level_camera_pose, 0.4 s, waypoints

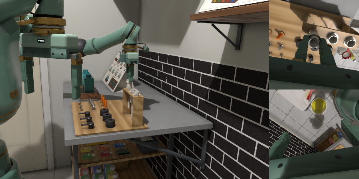R -178 118 460, -1 100 0, -96 0 29, 110. L -17 184 974, 1 100 0, 31 0 -95, 23. Base. Camera 375, 1 23 97, 100 -3 0
R455530365499600500404500529110 L496546494501600500531500405023 B500500500

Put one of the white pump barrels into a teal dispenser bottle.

L495516494501600500531499405000
